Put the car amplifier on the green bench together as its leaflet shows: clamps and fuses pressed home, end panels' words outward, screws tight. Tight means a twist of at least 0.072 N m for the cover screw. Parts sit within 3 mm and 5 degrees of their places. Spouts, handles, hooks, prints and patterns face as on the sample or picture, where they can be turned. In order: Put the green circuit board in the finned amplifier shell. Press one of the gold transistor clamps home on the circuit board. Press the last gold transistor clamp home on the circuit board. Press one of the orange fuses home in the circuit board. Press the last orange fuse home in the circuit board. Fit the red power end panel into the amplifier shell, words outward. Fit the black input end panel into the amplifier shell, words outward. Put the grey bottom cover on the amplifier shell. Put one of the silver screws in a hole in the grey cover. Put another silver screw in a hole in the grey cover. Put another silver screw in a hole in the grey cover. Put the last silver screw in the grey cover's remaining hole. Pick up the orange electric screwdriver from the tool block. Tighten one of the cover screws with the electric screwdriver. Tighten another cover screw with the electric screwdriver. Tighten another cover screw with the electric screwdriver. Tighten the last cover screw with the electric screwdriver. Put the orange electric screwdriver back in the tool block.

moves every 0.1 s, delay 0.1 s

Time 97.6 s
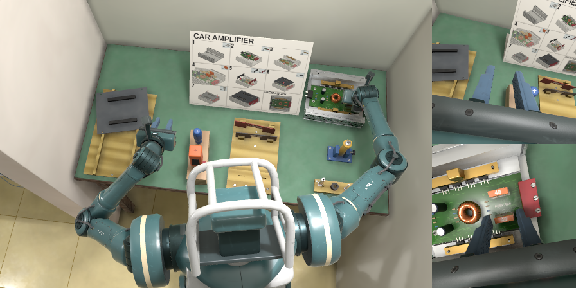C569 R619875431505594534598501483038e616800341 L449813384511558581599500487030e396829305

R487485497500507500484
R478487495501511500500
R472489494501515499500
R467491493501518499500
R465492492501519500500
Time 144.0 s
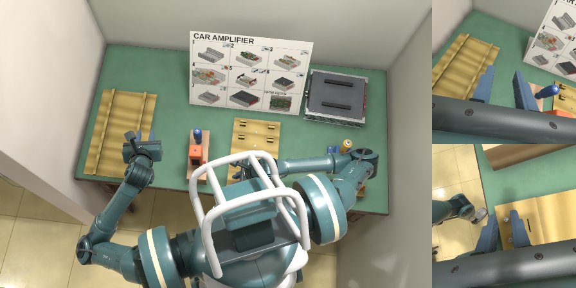C569 R506872350454588505510500599020e607823351 L435813374494558582600500508030e400829285

R500517499
R500519500
R500516499
R500510500
R500506500
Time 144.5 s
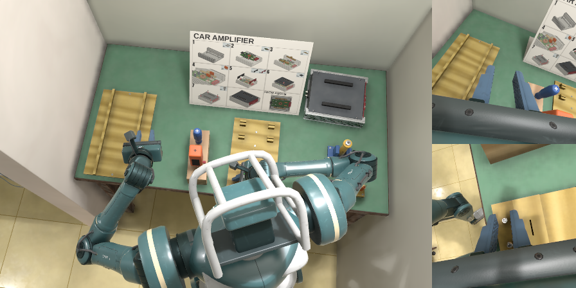C569 R506879350454588505510500599020e606826349 L435813374494558582600500508030e400829285

hold
hold
hold
R500499500500500500480
hold
R500500500
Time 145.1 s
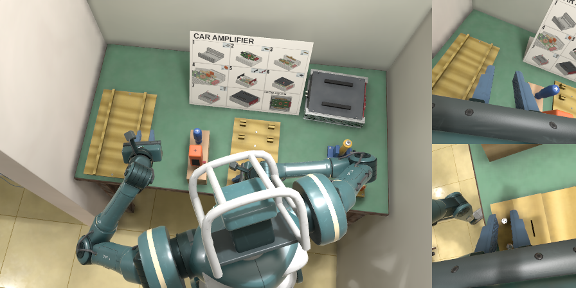C569 R506881350453588505510500599017e606826348 L435813374494558582600500508030e400829285

hold
hold
hold
R500498500
R500495500
R500489500
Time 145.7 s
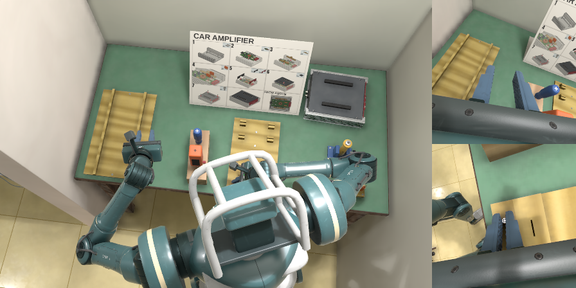C569 R506881350454588505510500599008e606826348 L435813374494558582600500508030e400829285

R500484500
R500483501
R500486501
R499491500
R500497500
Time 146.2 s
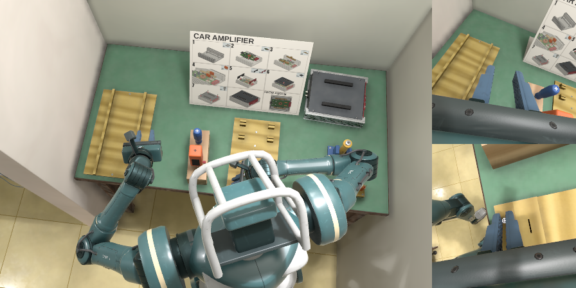C569 R506873350453588505510500599008e607824350 L435813374494558582600500508030e400829285

hold
hold
hold
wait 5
R499500499e500512486
Re499521474
